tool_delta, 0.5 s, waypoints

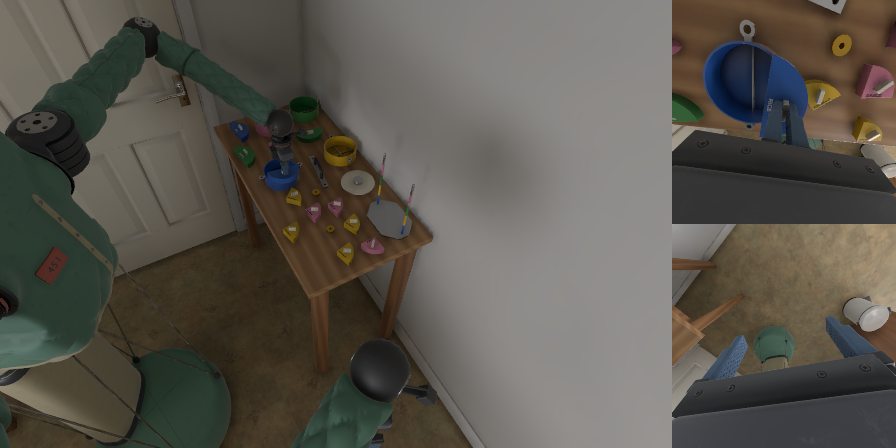R 76 803 206, 0 100 0, 6 0 -100, 110. L -167 1030 1082, 0 100 -1, 40 0 -92, 7. Base. Camera 1129, 1 78 63, 100 -2 0

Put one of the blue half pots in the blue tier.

R501500501 L503470503501500491493 B500500500
